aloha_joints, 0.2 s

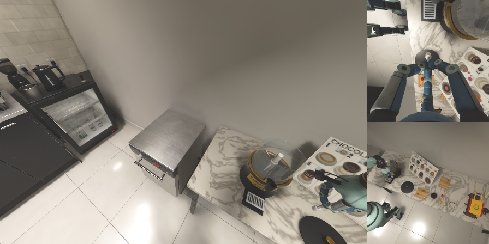R joints 14 6 112 2 55 13, 390 -98 270, 0 -1 -100, 89 -47 0, 0, tips 0 -6 145, 7 4 146, -9 5 146. Torso joints 269. Base. Camera 44 253 744, 63 38 -68, 52 -86 0
[0.240, 0.097, 1.947, 0.026, 0.960, 0.232, 0.00, 0.000, -0.006, 0.145, 0.007, 0.004, 0.146, -0.009, 0.005, 0.146, 0.269, 0.000, 0.000, 0.000]

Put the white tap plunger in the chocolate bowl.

[0.100, 0.045, 1.956, 0.013, 1.006, 0.118, 0.03, 0.000, 0.008, 0.137, -0.012, -0.004, 0.133, 0.010, -0.005, 0.133, 0.269, 0.000, 0.000, 0.000]
